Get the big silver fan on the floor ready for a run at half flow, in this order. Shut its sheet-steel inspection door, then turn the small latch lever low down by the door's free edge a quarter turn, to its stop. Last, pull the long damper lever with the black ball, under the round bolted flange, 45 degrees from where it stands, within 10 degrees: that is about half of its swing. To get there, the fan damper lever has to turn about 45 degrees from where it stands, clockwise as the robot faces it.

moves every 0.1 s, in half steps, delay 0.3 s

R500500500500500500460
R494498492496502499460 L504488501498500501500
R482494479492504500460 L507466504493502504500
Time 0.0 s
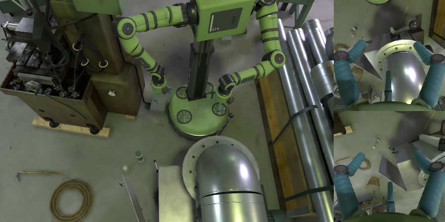C563 R481816432500600500598500522102e448699449 L565810413500600500598500522102e627756445

R464488459484508500460 L517434506486502507500
R447482438477510501460 L524402510481504512500
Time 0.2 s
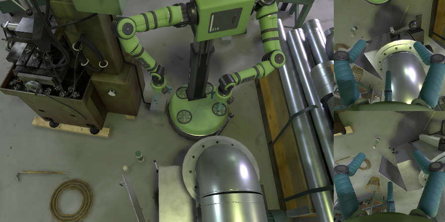C563 R481816432500600500598500522096e448699449 L565810413500600500598500522102e627756445

R432476423471514501460 L530378513476504513500
R422472410465516502472 L533364516474504516500
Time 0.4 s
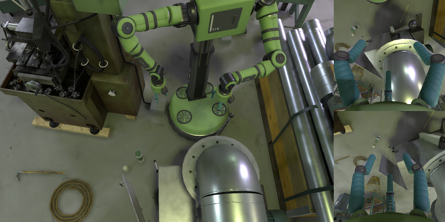C563 R479815431500600498598500520057e447699449 L565808413499600498598502521102e628756445

R499498504500500500500 L493530503505500495500
L482574496514498491500
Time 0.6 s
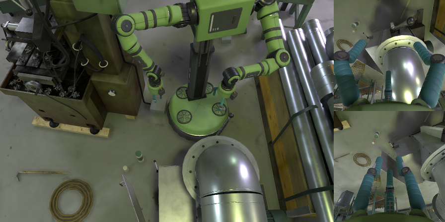C563 R476814426500600493598501518023e447697451 L567800413496600493598506520102e632754445

hold
L486542497
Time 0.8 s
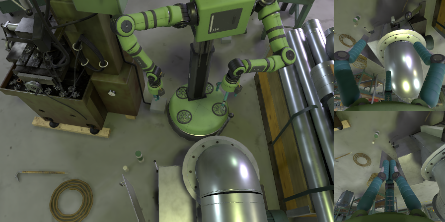C563 R476814427500600493598501518003e447697451 L570789414491598485598512518102e637751446

R500500502
L503496503498500501472
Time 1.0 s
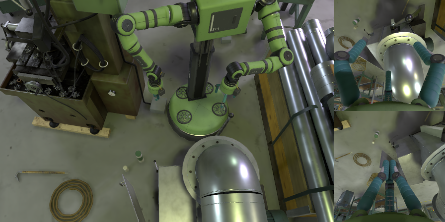C563 R476814427500600493598501518003e447697451 L568799414495600492598507520102e635753446

L509476504493504503500
L516448504488508506500
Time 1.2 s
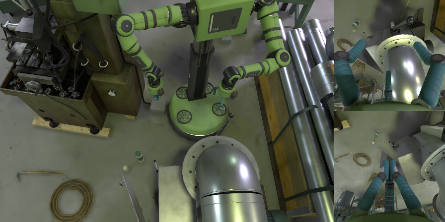C563 R476814427500600493598501518003e447697451 L567801413496600494598505520102e632754446

L521416505484512509500e549466499
L527392508479516512500
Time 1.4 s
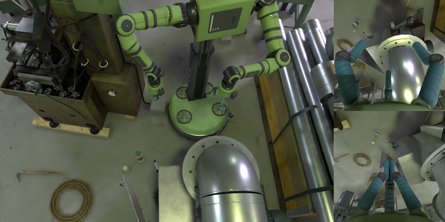C563 R476814427500600493598501518003e447697451 L567801414496600493598505520093e632754446

L533376510474518515500
L537368511472520514500
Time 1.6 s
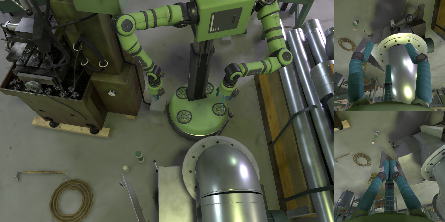C563 R476814427500600493598501518003e447697451 L568797414494599490598508517074e634753446

L537366511472520514500
L537366511472520514500
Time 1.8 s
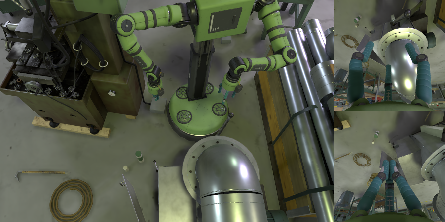C563 R476814427500600493598501518003e447697451 L570788414490598484598512513074e639750446

L535366510472520514500
L535364510472520514500
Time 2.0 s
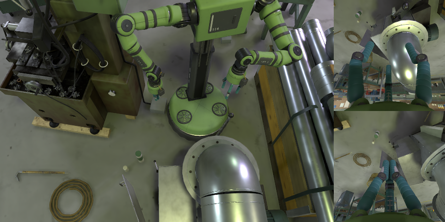C563 R476814427500600493598501518003e447697451 L573778415485596477598517506074e644747446

L535364510472520514500
L535364510472520514500
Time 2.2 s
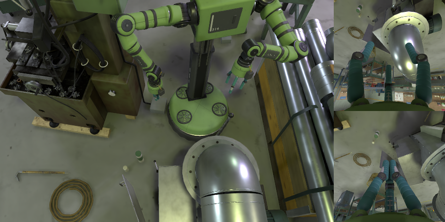C563 R476814427500600493598501518003e447697451 L576767416480593470598521499074e649743447

L535364510472520516500
L535364510472520516500
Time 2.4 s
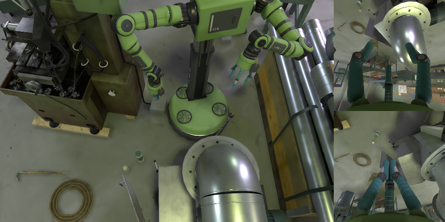C563 R476814427500600493598501518003e447697451 L579756417474590465597524492074e653739448

L534364512472520516500
L536364512472518514500
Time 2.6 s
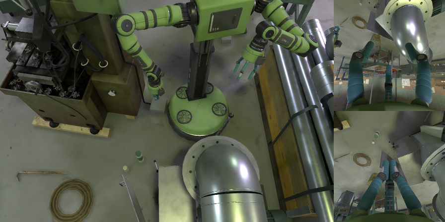C563 R476814427500600493598501518003e447697451 L582745418469586459595527485074e657734450

L536362512470518514500
L536362512470520514500
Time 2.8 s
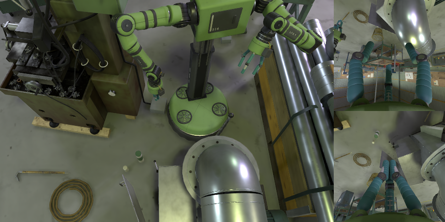C563 R476814427500600493598501518003e447697451 L584734419463581455593530477074e661730452

L535362510472520516500
L534364512472520516500
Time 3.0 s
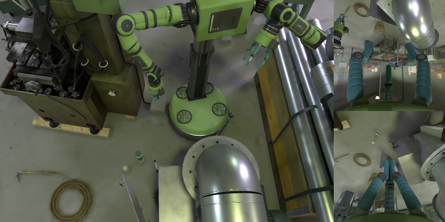C563 R476814427500600493598501518003e447697451 L587724420457576451590532470074e664727454

L534364512472520516500
L534364512472520514500
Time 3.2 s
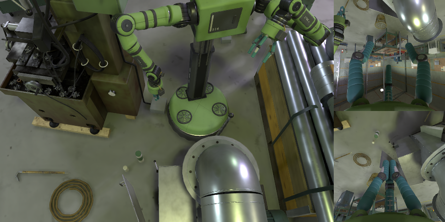C563 R476814427500600493598501518003e447697451 L590713421452570447587532463074e666723456

L534366512472520514500
L532378512475516513500
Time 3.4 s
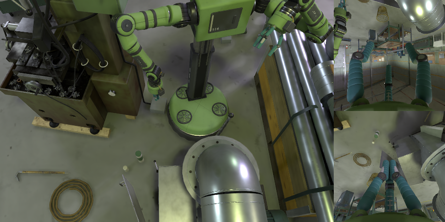C563 R476814427500600493598501518003e447697451 L593702421446563445583533456074e668720457

L526400510479514512500
L519428506484510509500
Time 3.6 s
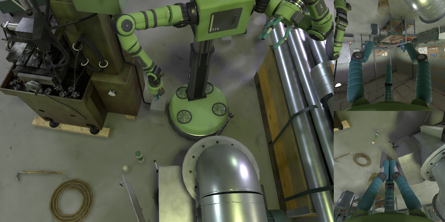C563 R476814427500600493598501518003e447697451 L596691422440557443579532449074e669717458

L510460502
L504482501
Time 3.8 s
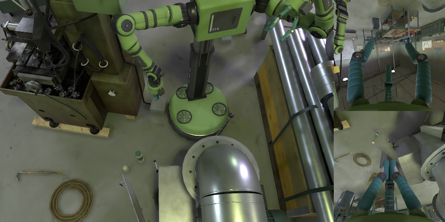C563 R476814427500600493598501518003e447697451 L598681423436551443576531443074e669714459

hold
hold
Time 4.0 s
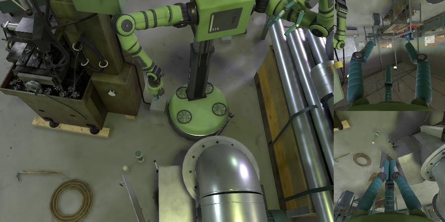C563 R476814427500600493598501518003e447697451 L600675424433547442573531439074e669712459

hold
hold
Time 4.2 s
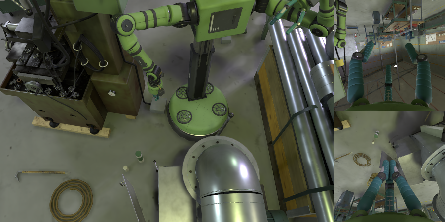C563 R476814427500600493598501518003e447697451 L600674424432546442573530438074e669711459

Re514488483
Re533474463
Re551464446
Re559466442
